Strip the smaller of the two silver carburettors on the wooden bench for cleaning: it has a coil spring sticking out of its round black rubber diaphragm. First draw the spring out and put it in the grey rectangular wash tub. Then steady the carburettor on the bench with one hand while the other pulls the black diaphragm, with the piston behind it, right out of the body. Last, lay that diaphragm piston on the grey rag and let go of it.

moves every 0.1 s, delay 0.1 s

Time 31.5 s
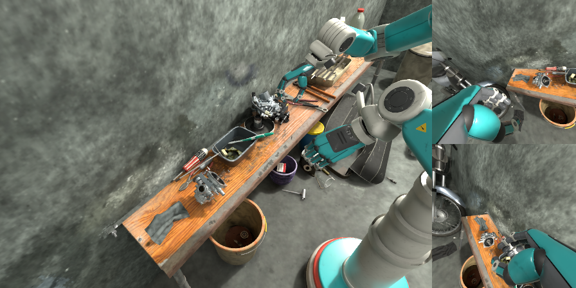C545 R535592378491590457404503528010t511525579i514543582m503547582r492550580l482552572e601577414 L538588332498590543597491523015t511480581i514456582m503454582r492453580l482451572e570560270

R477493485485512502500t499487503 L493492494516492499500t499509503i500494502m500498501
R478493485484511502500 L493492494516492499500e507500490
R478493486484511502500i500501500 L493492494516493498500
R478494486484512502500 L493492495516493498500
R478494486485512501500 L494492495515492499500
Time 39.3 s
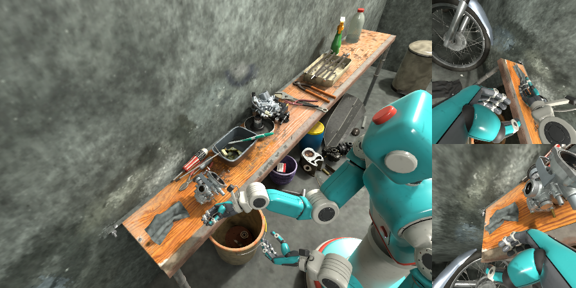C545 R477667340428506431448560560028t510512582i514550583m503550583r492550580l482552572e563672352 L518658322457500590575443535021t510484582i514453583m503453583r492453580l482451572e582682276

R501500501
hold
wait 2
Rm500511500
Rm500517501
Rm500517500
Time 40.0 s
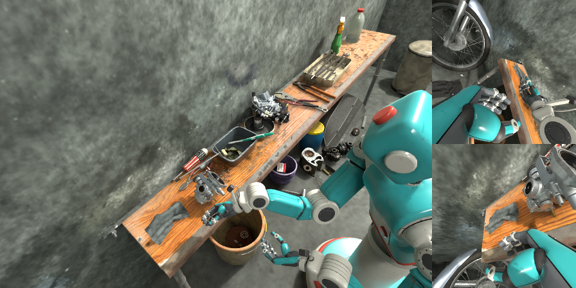C545 R477667340428506431448560560031t510512582i514550583m503556583r492550580l482552572e563672352 L518658322457500590575443535021t510484582i514453583m503453583r492453580l482451572e582682276

Rm500517498
Rm500517496
Rm500517494
Rm500516492
Rm500513493
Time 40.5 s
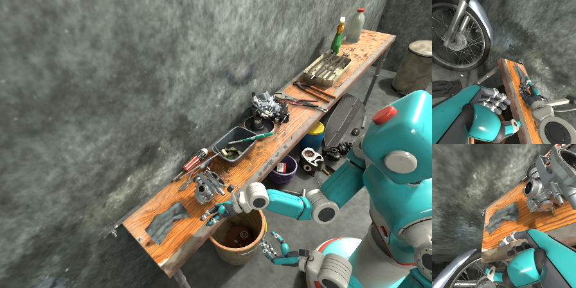C545 R477667340428506431448560560045t510512582i514550583m502584579r492550580l482552572e563672352 L518658322457500590575443535021t510484582i514453583m503453583r492453580l482451572e582682276

Rm500509495
Rm500506496
Rm500506496
Rm500505496
Rm500504497
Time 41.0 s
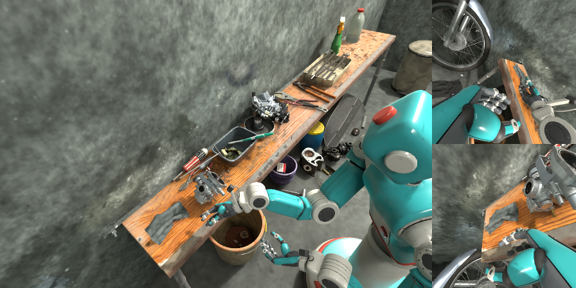C545 R477667340428506431448560560053t510512582i514550583m502599569r492550580l482552572e563672352 L518658322457500590575443535021t510484582i514453583m503453583r492453580l482451572e582682276

hold
hold
R502499501
R503499501
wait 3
R488500505500502500500e488492511
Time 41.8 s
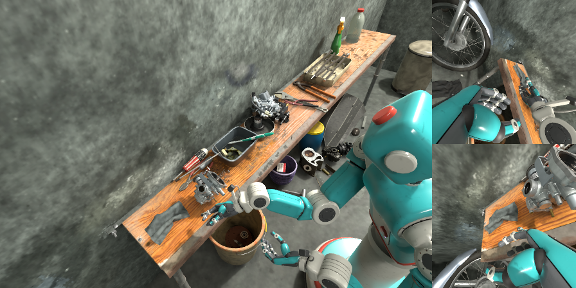C545 R478667340428506431448560560054t510512582i514550583m502601568r492550580l482552572e563672352 L518658322457500590575443535021t510484582i514453583m503453583r492453580l482451572e582682276

R475501510499503498500e477484521
R469505513499505497500e472477524
R471509512499505497500e473472522
R478511510500504497500e478472517
R487512507500503498500e484475511
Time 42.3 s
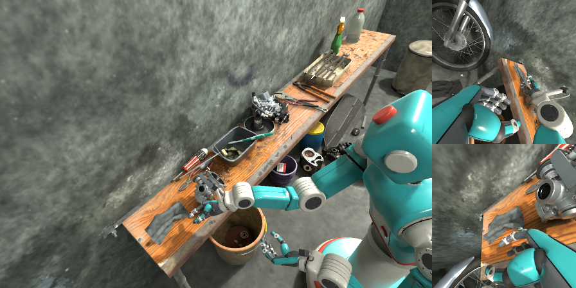C545 R465669344424508435453563562054t510512582i514550583m502601568r492550580l482552572e553664360 L518659322457500590575443535021t510484582i514453583m503453583r492453580l482451572e582682276

R495510504500502499500e491484506
R500506502e496492504
R503505501e497496503
R503504500
R504502500
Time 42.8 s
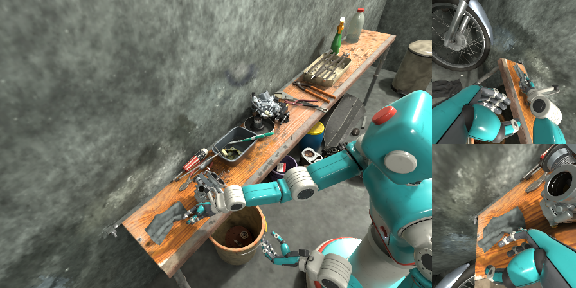C545 R460674346423510437456564564054t510512582i514550583m502601568r492550580l482552572e549657363 L518658322457500590575443535021t510484582i514453583m503453583r492453580l482451572e582682276

hold
hold
R503499501
hold
Rm500503496
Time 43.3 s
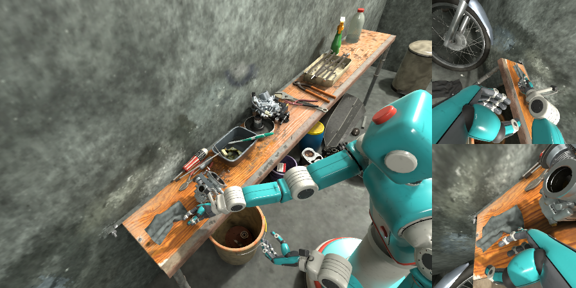C545 R461675346423510437456563564054t510512582i514550583m503601568r492550580l482552572e549657363 L518659322457500590575443535021t510484582i514453583m503453583r492453580l482451572e582682276

Rm500505493
hold
Rm499504493
Rm498504493
Rm496504493
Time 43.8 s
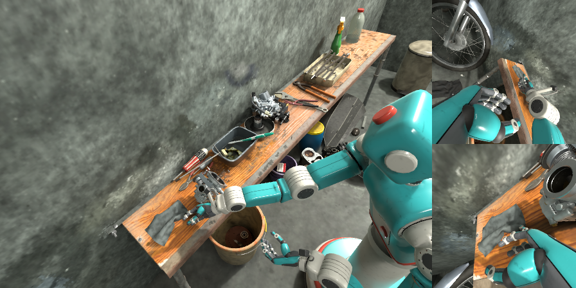C545 R461675346423510437456563564056t510512582i514550583m504604563r492550580l482552572e549657363 L518659322457500590575443535021t510484582i514453583m503453583r492453580l482451572e582682276

Rm495504493
R504499501m493504493
R505500500m492502495
R507500499m491500499
R510500497m490496504e505512502
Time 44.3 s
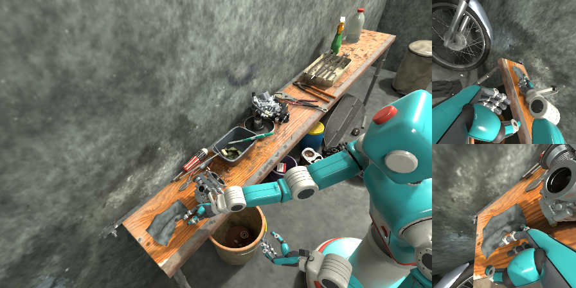C545 R461675346423510437456563564057t510512582i514550583m504606560r492550580l482552572e549658363 L518659322457500590575443535021t510484582i514453583m503453583r492453580l482451572e582682276

R512500496m489491510e507514503
R513500495m490488512e508514502
R514500494m491487511e508513501 L501499500
R514500494m496493506e507511502
R512499495m502503498e506508502
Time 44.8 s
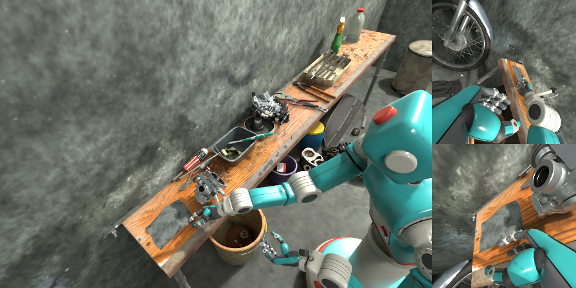C545 R466675344423510438456563564050t510512582i514550583m497594574r492550580l482552572e553665364 L518659322457500590575443535021t510484582i514453583m503453583r492453580l482451572e582682276

R510499496m509513488e504506502
R507499498m513513486e502503502
Rm512510486
Rm504505493
Rm496499502
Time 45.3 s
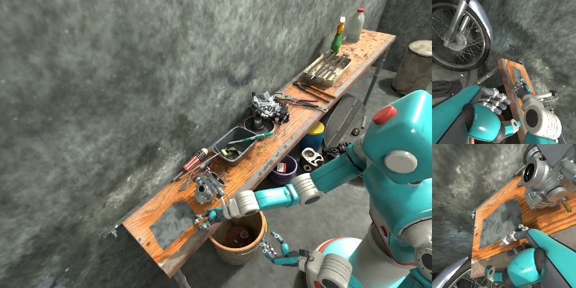C545 R470675342423510437457563564056t510512582i514550583m509605563r492550580l482552572e556669366 L518658322457500590575443535021t510484582i514453583m503453583r492453580l482451572e582682276

Rm493496507
R503496500m494481517 L500500501
R507485500504499501500m497454519e499500507 L498502505
R513472501508498502500e499500513 L495504510
R518466505512497503500e499500518 L492505513
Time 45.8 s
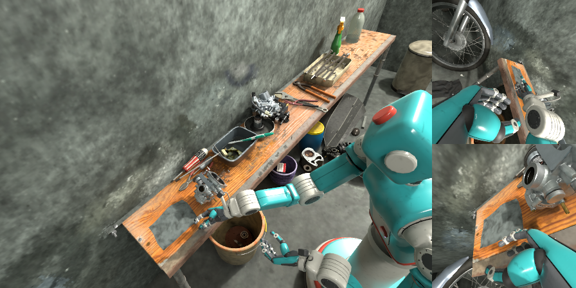C545 R471673342423511437456562565045t510512582i514550583m503584579r492550580l482552572e556669367 L518659323457500590575443535021t510484582i514453583m503453583r492453580l482451572e582683277

R521466508515496504500m500488500 L490506515499499500500
R522470512517495504500t500503500i500498500m500499500 L489507518
R522474516518495504500t501516496i500492498m500498500 L488508520
R520480519518495504500t500499500i500501500m500495500 L487509521e490498515
R518485521517495504500i500503500m500495500 L486510522e487495509
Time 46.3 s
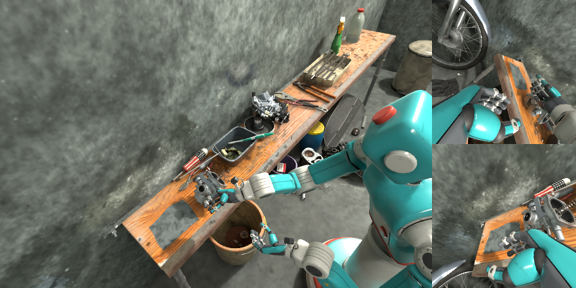C545 R481657347426523436447539575026t510516582i514547583m503557583r492550580l482552572e556670377 L512663331456500590574444536021t510484582i514453583m503453583r492453580l482451572e578683285

R517488523517496504500m500495500 L486510522e484492506
R516491524518496504500 L486509523500499499500e482490506
R514495526518495503500t500499500 L486509523e482490510
R513497527517495503500 L485509522499499500500e486492516
R513499528517495504500 L485508522e488494521
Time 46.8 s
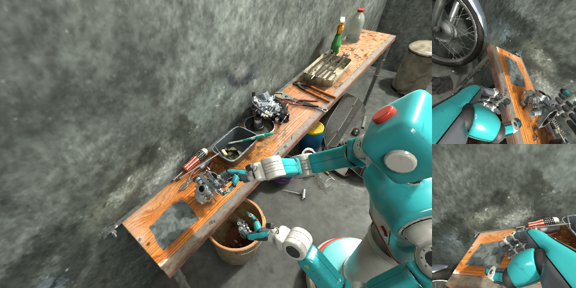C545 R489652360429538440439509578029t510512582i514550583m503551583r492550580l482552572e560669391 L503668343456501590574443537021t510484582i514453583m503453583r492453580l482451572e570680289

R513501528518496504500 L487507523e490493523
R511504528518496504500 L488506522e491492522
R510506529517495504500 L489505520500499499500e491491520
R509509529517495504500 L491504518e489490516
R508512527517496504500 L492502516e489488512
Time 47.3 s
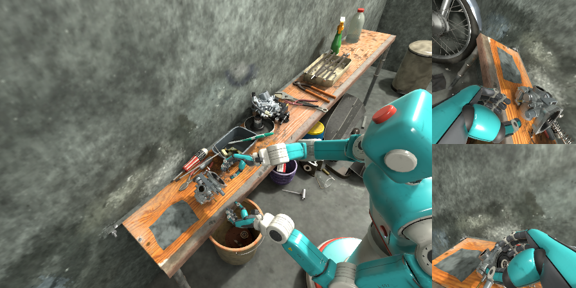C545 R494654376431550448433480571029t510512582i514550583m503550583r492550580l482552572e570666407 L495672355455502589573443538021t510484582i514453583m503453583r492453580l482451572e565676300

R504516523516496503500 L493501513e490488510
R500518517513496503500 L495500510e492490509
R499512509508498502500 L497499506e495494506
R500504503 Le497497503
hold
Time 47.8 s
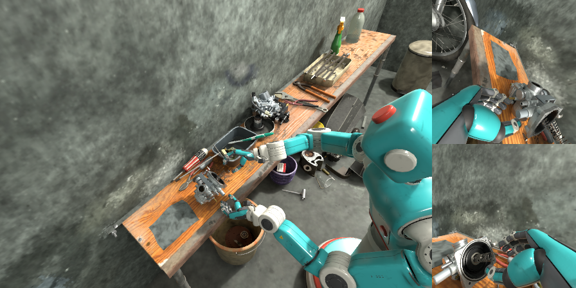C545 R495662387430558457430459559029t510512582i514550583m503550583r492550580l482552572e579664415 L491673362455502589573443538021t510484582i514453583m503453583r492453580l482451572e561672305

L502499499
hold
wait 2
R501498498 L501499497
hold
hold
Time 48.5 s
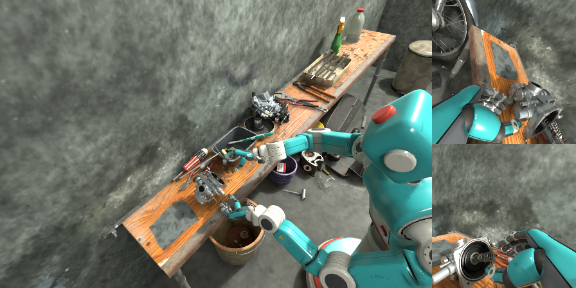C545 R495662387430558457430459559029t510512582i514550583m503550583r492550580l482552572e578664415 L491673362455502589573443538021t510484582i514453583m503453583r492453580l482451572e561672304

hold
R493505496500499500500t500505500i500498500m500499500r500498500l500497500
R487510493500498501500t501517496i500492499m500495499
R486511493500497501500t500507499i500497500m500498500
R489508495t500496500i500501500m500499500
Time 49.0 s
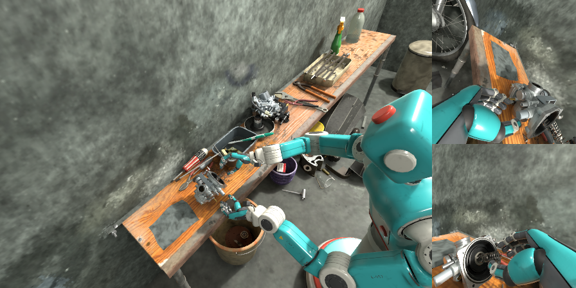C545 R491665385431557456429459557016t510521581i514545582m503548582r492549580l482550572e576666412 L491674362455502589573443538021t510484582i514453583m503453583r492453580l482451572e561672304

R494504497
Rt500494501
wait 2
Rt500504500i500496500m500495500r500494500l500495500
Rt500505500
Ri500496500m500495500r500494500l500495500
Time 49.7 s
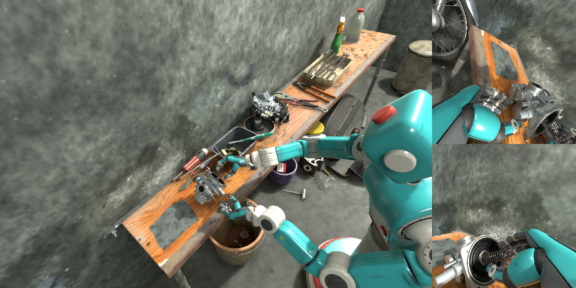C545 R489667384431557455429459557023t510515582i514547582m503547583r492547581l481548572e574667410 L491673362455502589573443538021t510484582i514453583m503453583r492453580l482451572e561672304

Rt500504500i500496500m500495500r500494500l500495500
Rt500503500i500496500m500495500r500494500l500495500
Rt500503500i500496500m500495500r500494500l500495500
Rt500504500i500496500m500495500r500494500l501495500
Rt500499500i500495500m500495500l501495500
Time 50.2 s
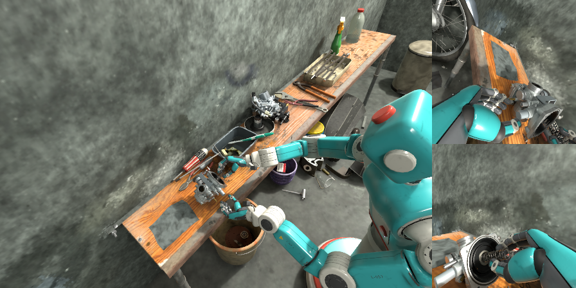C545 R489667384431557455429459557010t510520582i514541583m503539583r492537581l481540572e574667410 L491673362455502589573443538021t510484582i514453583m503453583r492453580l482451572e561672304

Rt500504499i500499499m500499499r500498499
Rt501511496i500497498m500499498
Rt502517494i499495498m500499498
Ri499493498m500497499
Rt501512496i499491497m500496498
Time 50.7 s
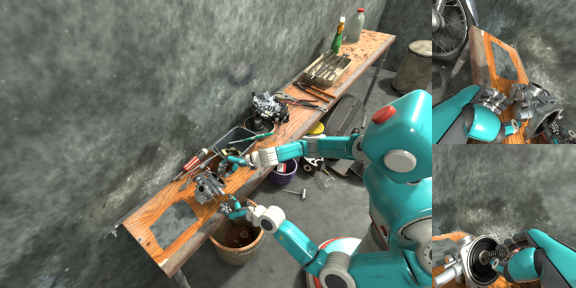C545 R489667384431557455429459557007t510523581i514541583m503537582r492533580l482535572e574667410 L491673362455502589573443538021t510484582i514453583m503453583r492453580l482451572e561672304

Rt500510496i500489496
hold
Rm501497499
hold
R502498500
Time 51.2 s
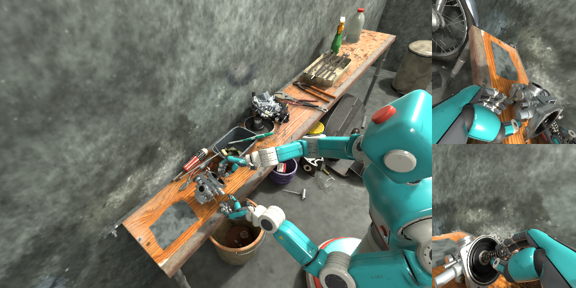C545 R489667384431557455429459557006t510523581i515540583m502537582r492533580l482535572e574667410 L491673362455502589573443538021t510484582i514453583m503453583r492453580l482451572e561672304

R508494504499499500500
R515488508
R521483514t502512496i498491497
R523481520501500500500e520476523
R520483525506501497500
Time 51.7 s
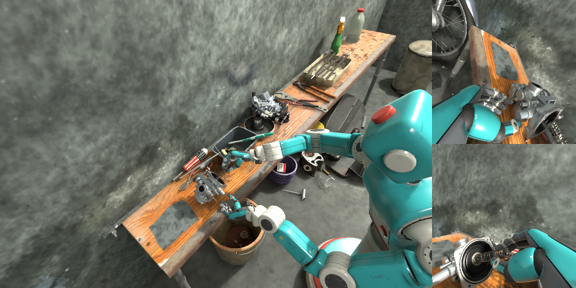C545 R494662388432557454428459556006t510523581i515540583m503537582r492533580l482535572e578663415 L491673362455502589573443538021t510484582i514453583m503453583r492453580l482451572e561672304

R514487528511502493500
R509490528514502491500
R507492527516503491500
R507493525516503492500
R506495523516503491500
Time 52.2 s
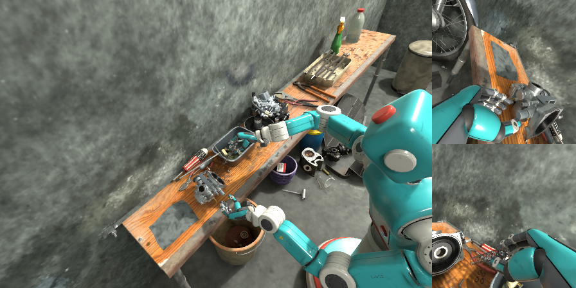C545 R500657403438572469425457550006t511523582i514541583m503537582r492533580l482535572e585646424 L491673362455502589573443538021t510484582i514453583m503453583r492453580l482451572e561672304

R506496522516503491500
R505497521516502491500
R505498520515502491500
R505499520515503491500
R505501521516503491500
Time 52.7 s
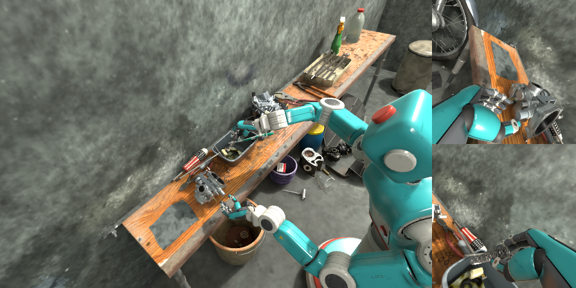C545 R502655416449586495420456541006t511523582i514541583m503537582r492533580l482535572e586641425 L491673362455502589573443538021t510484582i514453583m503453583r492453580l482451572e561672304

R504503522516503491500t500511496
R504508522516503491500
R504513520515502492500
R504522513510501495500
R503528505
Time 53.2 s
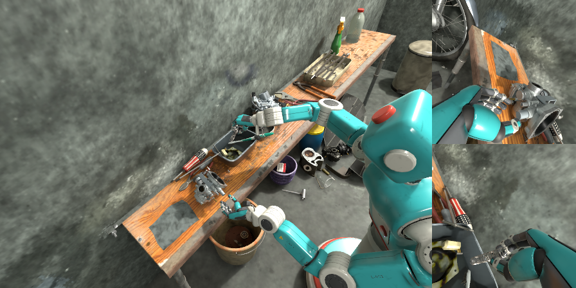C545 R503659428464590523415458532006t511523582i514541583m503537582r492533580l482535572e585642425 L491673362455502589573443538021t510484582i514453583m503453583r492453580l482451572e561672304

R502526501
R502520499
R502511499
hold
Rt499511496i500489496m500498499
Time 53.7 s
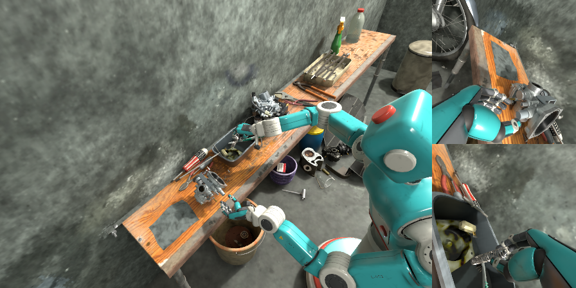C545 R504671430465590526415458531006t511523582i514541583m503537582r492533580l482535572e585644425 L491673362455502589573443538021t510484582i514453583m503453583r492453580l482451572e561672304

hold
hold
Rt501492501i499503500m500503500r501503500l503497498
Rt505487502l503496498
Rt506487501m501505501r501503500l503496498
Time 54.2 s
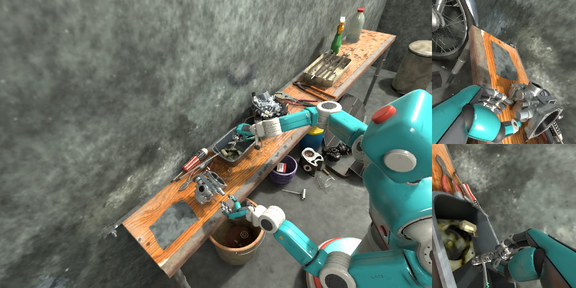C545 R504671430465590526415458531007t509522582i514541583m503537582r492534580l483534572e585644425 L491673362455502589573443538021t510484582i514453583m503453583r492453580l482451572e561672304

Rt503487500i499503500m501506502r500503500l502496498
Rt498488499i500503500m500506502r500503500l502496497
Rt496491499i500503500m500506502r500503500l501496498
Ri501503500m499506502r500503500l501497498
Rt498497500m500507501r500503500l501498498
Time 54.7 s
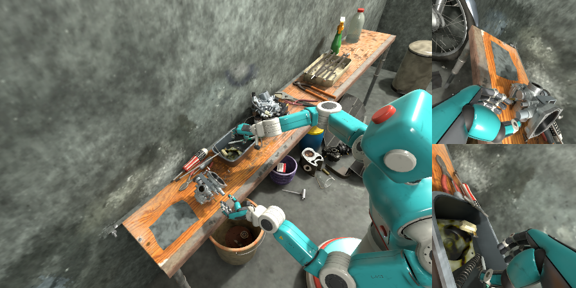C545 R504671430465590526415458531034t512502582i513546583m503546585r493539580l487527568e585644425 L491673362455502589573443538021t510484582i514453583m503453583r492453580l482451572e561672304

Rt499498500m500507501r500504500
Rm500506501r499504500l500499499
Rt500499500m500506500r499504500l500499499
Rm500505500r499505501l500499499
Rm500505499r500505501l500499499
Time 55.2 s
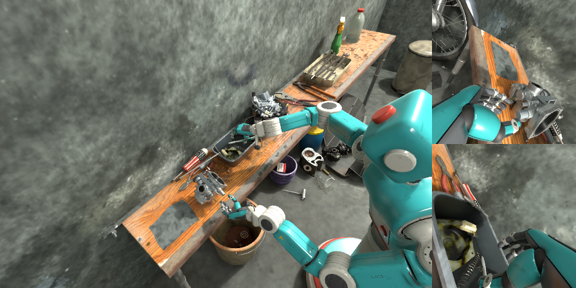C545 R504671430465590526415458531043t510499582i514548583m503556587r492544580l487525565e585644425 L491673362455502589573443538021t510484582i514453583m503453583r492453580l482451572e561672304

R500493495498499502500m500505499r500503500l500499499 L501499500501500498500
R497483488495496505500m500505499 L501500502503500494500e494493500
R495480481492493507500m500505499l500500499 L501500503505500491500e491490499
R495484476490491509500m500505499l500500499 L500500503505500490500e491489499
R496490473489490510500m500505499 L500500503506500490500e491488500
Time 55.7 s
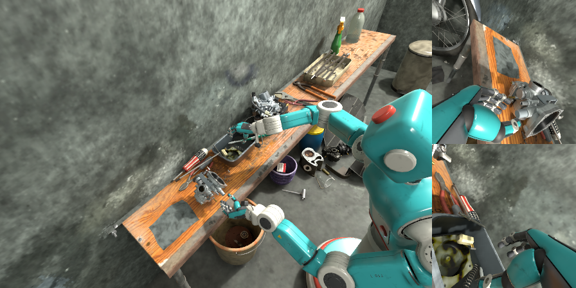C545 R502666425459589518416455530048t510499582i514548583m503564585r492549580l487523564e585643425 L491674363455502589568436536021t510484582i514453583m503453583r492453580l482451572e559670304

R497495471488489510500m499505499l500499498 L500500503506500490500
R498498471488489510500m499505499 L500499503506500490500e491488501
R498501471489490510500m500505499 L499499504505500490500
R498503471489490510500m500504498l500499498 L498499504504500491500e491486504
R498504472488490510500m500504498 L497498507503500494500e493485508
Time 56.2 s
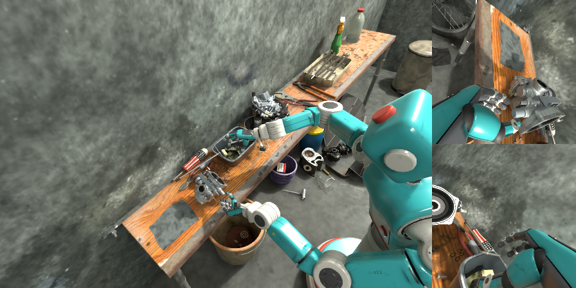C545 R500663410443581490419446524052t510499582i514548583m502572584r492549580l487523562e586645425 L490674365455500589555421528021t510484582i514453583m503453583r492453580l482451572e555665303

R498505471488490510500 L496498507502500497500e495487510
R497506470489490511500l500499498 L496497506e496489511
R496507469489490511500 L498498504e497491508
R496508468489489510500
R494510469489490509500l501500498
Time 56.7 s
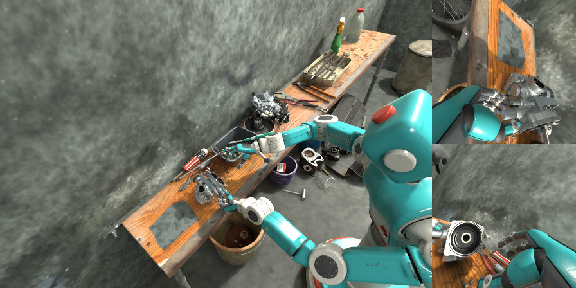C545 R497666393434565462426437523053t510499582i514548583m502576582r492549580l487521559e584658420 L487674368455500589550417525021t510484582i514453583m503453583r492453580l482451572e553659307

R491512470491492508500
R492509477494494505500
R496504488497497503500l501500498
hold
hold
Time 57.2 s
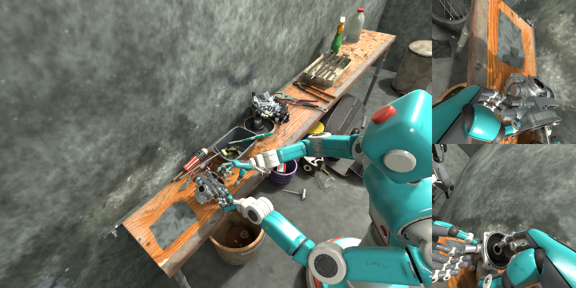C545 R494671380433551445430432523053t510499582i514548583m502576582r492549580l488521556e580668412 L487674368455500589550417525021t510484582i514453583m503453583r492453580l482451572e552659307

Rl500500498
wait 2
R502499500l500500498
hold
Rl500500498
R501499500l500500498
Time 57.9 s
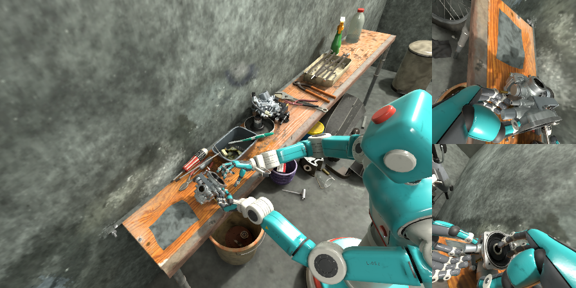C545 R494671381433550445430432523053t510499582i514548583m502576582r492549580l489521552e580669412 L487674368455500589550417525021t510484582i514453583m503453583r492453580l482451572e552659307

hold
Rl500500498
Lt500494500i500506500m500505500r500505500l500505500
Rl500500498
Lt500494500i500507500m500505500r500506500l500505500
Lt500499500i500507500m500505500r500506500l500505500
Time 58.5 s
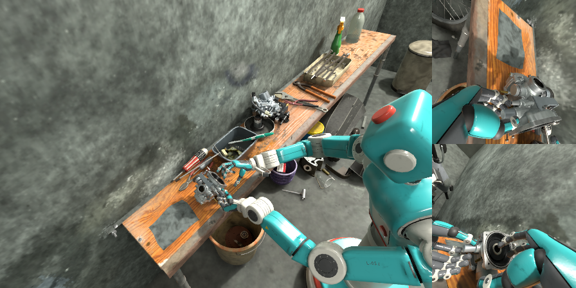C545 R494671381433550445430432523053t510499582i514548583m502576582r492549580l488521548e580668412 L487674368455500589550417525013t510481582i514458583m503457583r492457581l482456572e552659307

Li500507500m500505500r500506500l500505500
Li500503499m500505500r500506500l500505500
Li500501499m500505500r500506500l500505500
L502498499i500500499m500505500l501505500
Lt500490497i499508497m500501499r500506499l501507500
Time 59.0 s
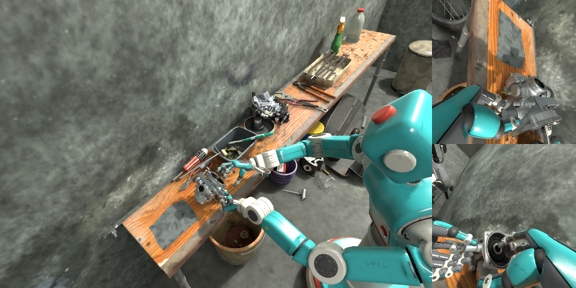C545 R494671381433550445430432523053t510499582i514548583m502576582r492549580l488521548e580668412 L487674368455500589550417525009t510482583i514463584m503464583r492466581l481463572e553659307

Lt501485495i499510496m500501498
Lt501483495i499510496m500503498l501504500
Lt501483494i500510496m500505497
Lt501482494
Lt501481493i499511496
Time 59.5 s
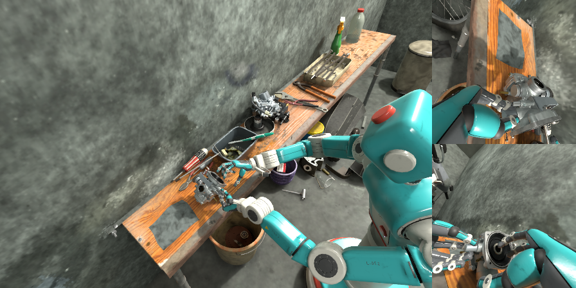C545 R494671381433550445430432523053t510499582i514548583m502576582r492549580l488521548e580668412 L487673368455500589550417525005t511480582i516465583m502465582r492471580l482470573e552659307

Lt500480492i496514494m501503499
Lt500480492i494516493
R501500498 Lt502479491i495517492
R499501497500501500500 Lt503479490i497520491
R498502497 Lt503477489i497521490m500503499
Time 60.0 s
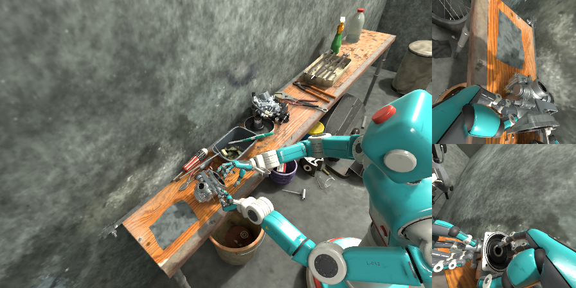C545 R493671380433550446430432523053t510499582i514548583m502576582r492549580l488521548e580669412 L487673368455500589550417525003t510478582i515463584m503467582r492471580l483470572e552659307

R497503497500502500500 Lt503476488
R497503496 Lt504475487i497522489m501503498
R497502496500501500500
R498502497500501500500 Lt505473485i496523487m501504497
R498503497 Lt505472484i497523488
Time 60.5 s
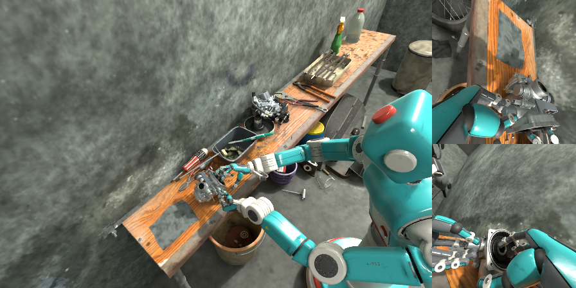C545 R491673379432550447431432525053t510499582i514548583m502576582r492549580l488521548e579671409 L487673368455500589550417525003t510477582i515463584m503466582r492471580l483470572e552659307

R497503497
R497502497 Lt505472483i496524487m501506497
R497502497
R497502497m499498501
R501499499m498496502 L502499499
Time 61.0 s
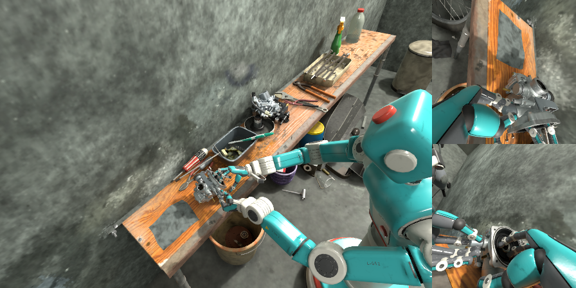C545 R489674378431550447431432525055t510499582i514548583m504578581r492549580l488521548e577672407 L487673368455500589550417526003t511477582i516462584m503466582r492471580l483470572e552659307

R502499500500500500500m497493503r500500501
Rm496491503
Rm496490502
Rm495491502
Rm495492501
